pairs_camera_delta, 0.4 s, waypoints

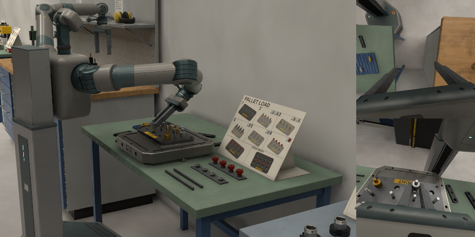R -106 21 2296, -69 69 -21, -47 -21 85, 25. L -460 -410 2967, 0 97 24, -63 -18 75, 128. Base. Camera 703, 0 -97 -24

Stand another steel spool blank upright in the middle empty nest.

R: position x=-1 y=+2 z=+2 rotation rx=-0.2 ry=+0.0 rz=+0.0 grip=-25 | L: position x=+0 y=+0 z=+0 rotation rx=+0.0 ry=+0.0 rz=+0.0 | base forward=+0 left=+0 turn_left=+0.0
